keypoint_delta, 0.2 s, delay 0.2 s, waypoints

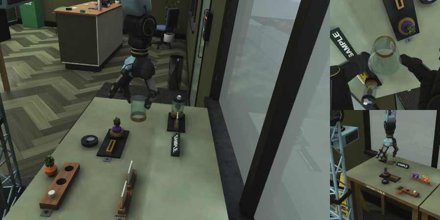R -67 419 868, 1 100 0, -87 1 50, 56, tips 0 -41 175, 30 110 169, 0 38 178, -30 110 169. Camera 1446, 4 46 89, 100 -8 0

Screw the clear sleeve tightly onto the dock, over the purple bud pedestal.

R421500490493501534503499466t500520495i500489507m500470492r500489507
